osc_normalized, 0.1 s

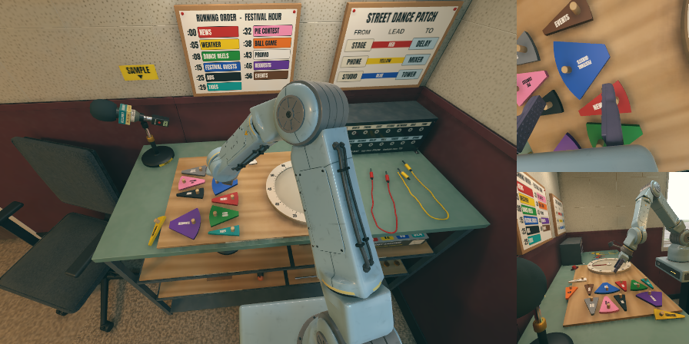R 590 222 121, 56 -6 -83, -23 -97 -8, 72. Camera 21 177 702, 71 -7 -71, -9 -100 0

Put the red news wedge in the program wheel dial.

[-0.029, -0.002, -0.013, -0.002, 0.036, -0.073, -1.00]
